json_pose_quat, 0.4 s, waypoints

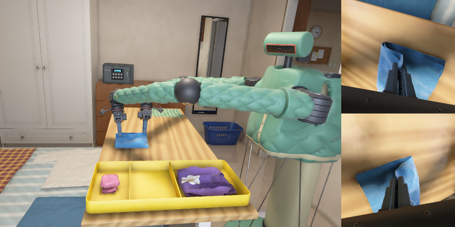R 778 -140 69, 7 42 -91, -11 91 41, 3. L 913 -121 59, -12 41 -90, 2 -91 -42, 5. Base. Camera 862 1107 546, -17 -95 -28, -98 16 7
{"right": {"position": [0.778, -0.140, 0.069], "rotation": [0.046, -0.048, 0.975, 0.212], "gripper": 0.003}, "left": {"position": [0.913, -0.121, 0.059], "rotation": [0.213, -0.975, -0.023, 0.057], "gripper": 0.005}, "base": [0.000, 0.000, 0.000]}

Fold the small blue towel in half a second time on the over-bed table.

{"right": {"position": [0.781, -0.168, 0.049], "rotation": [0.043, -0.047, 0.967, 0.245], "gripper": 0.004}, "left": {"position": [0.915, -0.141, 0.043], "rotation": [0.248, -0.967, -0.021, 0.055], "gripper": 0.000}}
